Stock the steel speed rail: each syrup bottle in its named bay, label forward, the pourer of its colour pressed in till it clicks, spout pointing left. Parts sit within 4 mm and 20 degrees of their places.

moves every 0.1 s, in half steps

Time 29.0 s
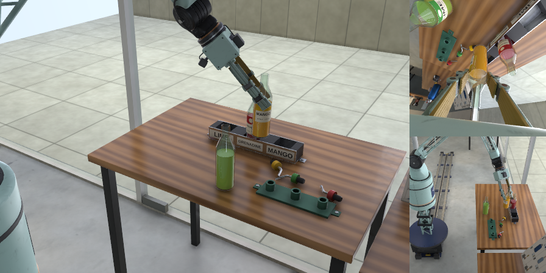C527 R548629564563577491513501599057e453464520

R550512524500538496500
R548512522502536496500
R549514520502536494500
R549514520502536494500
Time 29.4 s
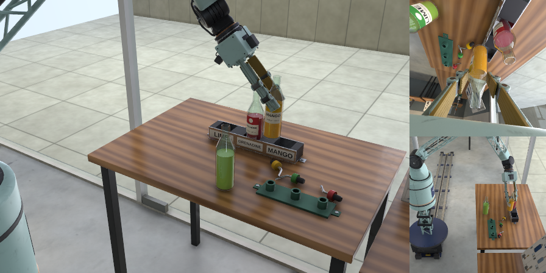C527 R558632568557577473541501591057e459477529

R549516520500534494500
R545516520500532496500
R539516517500528494500
R531516515502524494500
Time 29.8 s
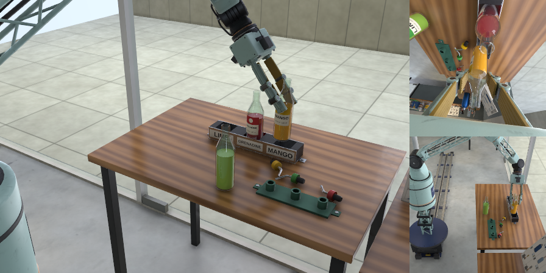C527 R566636572549577459562502578057e467493536

R521512510502516494500
R512506505
R504502502500500498500
hold
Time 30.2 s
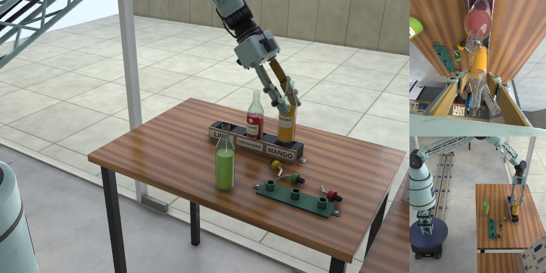C527 R569638573548576457566500575057e469499539

hold
hold
hold
hold
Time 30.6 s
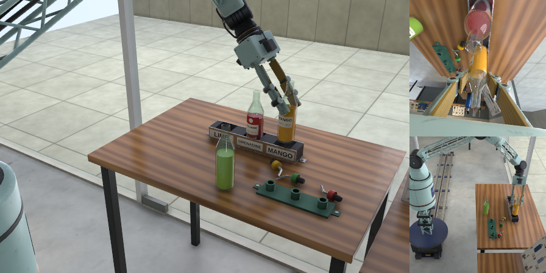C527 R569638573548576457566500575057e469499539

R500502500
R500506500
R500514500
R498518500
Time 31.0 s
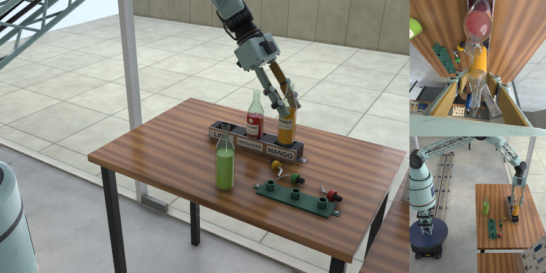C527 R569640573548576457566500575057e470500539

R498530500500500498500
R498540500
R500548502
R500546502
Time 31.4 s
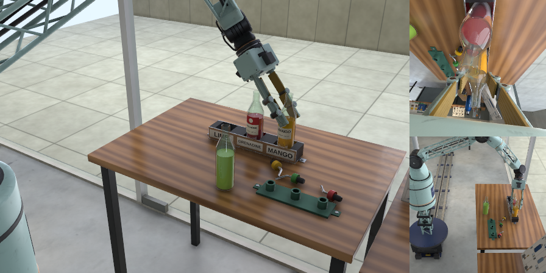C527 R569649573549576457567500575057e471506541

R500530500
R498514500
R498502500
hold
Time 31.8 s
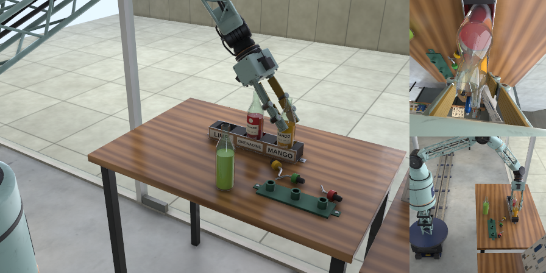C527 R569652573549576457566500575057e472509542

hold
R500504498500500500519
hold
hold
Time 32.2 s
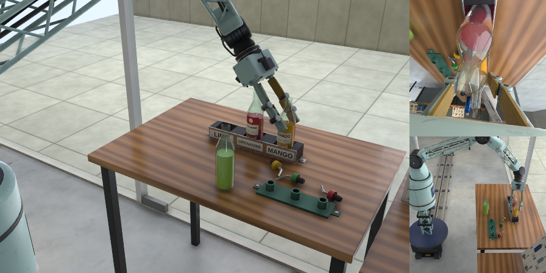C527 R569653573549576457566500575070e472509542

hold
hold
hold
R498496502
R496490506
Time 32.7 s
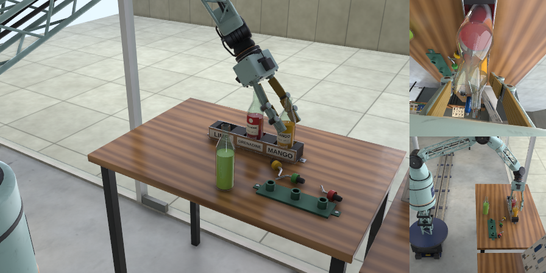C527 R569653573549576457566500575076e472509542

R487478513
R478466520
R466448525502500500516
R453428528504500500500
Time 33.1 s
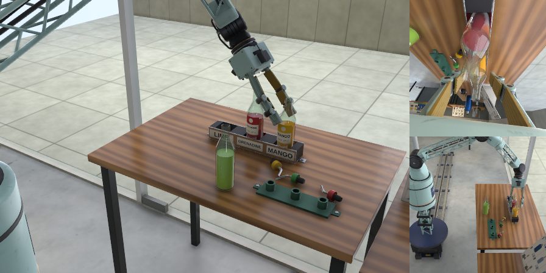C527 R564646577549576458566499575076e468504543

R442416523506498499500
R434414517508498499500
R425420506508496499500
R416428499508496501500
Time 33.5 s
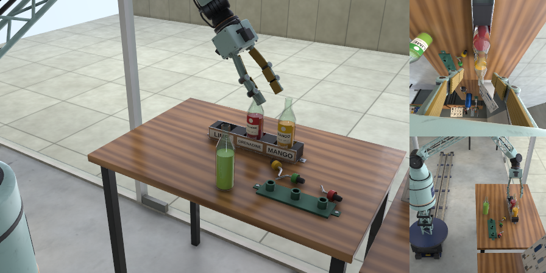C527 R551629581552577464563493577092e456485539

R406442490506496502500
R403458484504498504500
R398472475501498506500
R394484471499498508500
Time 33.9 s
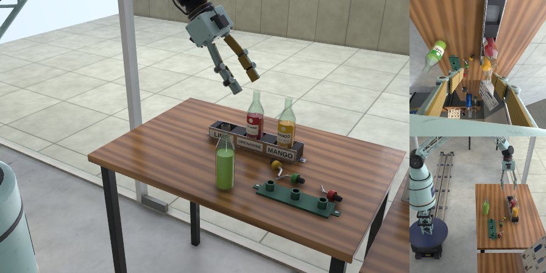C527 R530619577554579470560489579092e442468532

R397494463499498510500
R399504457497498512500
R406514448497498512500
R411524440495498512500
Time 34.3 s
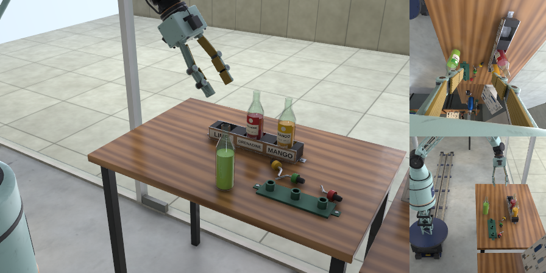C527 R509619568552581472557492582092e431458528

R421536431495498512500
R434546424495498512500
R452554422497500512500
R470560423497502512500
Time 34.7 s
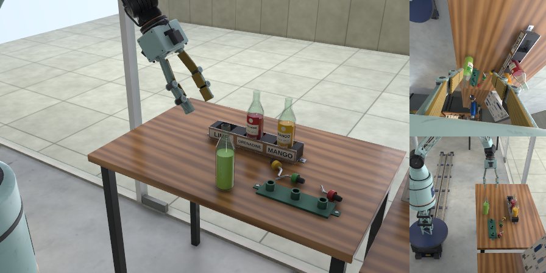C527 R495628553549583473555496584092e428454526

R492558433497502512500
R506548448497502510500
R515532463
R512520479
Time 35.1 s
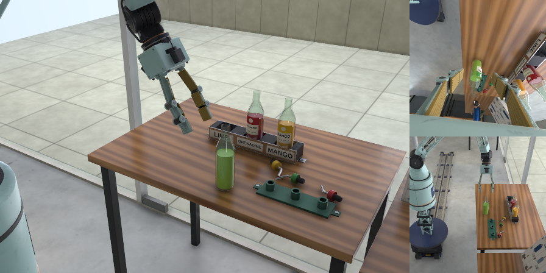C527 R495637543544585471555499583092e434457526

R509510491
R504504496
hold
hold
